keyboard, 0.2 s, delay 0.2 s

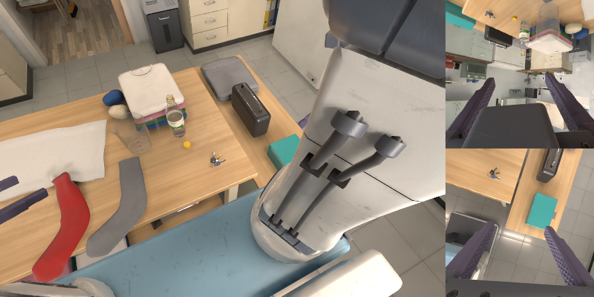R 210 374 342, -15 94 32, 79 -8 61, 80. L -383 410 178, 40 47 79, -92 16 37, 80. Camera 1661, 0 83 55, 100 0 0

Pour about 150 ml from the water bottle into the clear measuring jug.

L> d17 f25 w30 k3 e11 j9
